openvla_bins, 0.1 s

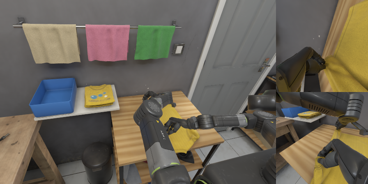R 159 232 820, -64 74 19, -49 -58 65, 2, tips 14 34 125, 22 50 126, 4 52 126, -13 49 122, -28 49 109. L 64 78 1049, -63 55 55, -2 69 -72, 0, tips 13 -40 125, 22 -51 126, 3 -51 126, -13 -47 122, -27 -49 110. Base. Camera 731, 6 -81 -58

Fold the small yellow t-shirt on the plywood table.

126 127 127 124 125 137 0 128 128 128 128 128 128 128 128 128 128 128 128 128 128 128 125 127 127 128 124 137 0 128 128 128 128 128 128 128 128 128 128 128 128 128 128 128 128 128 128
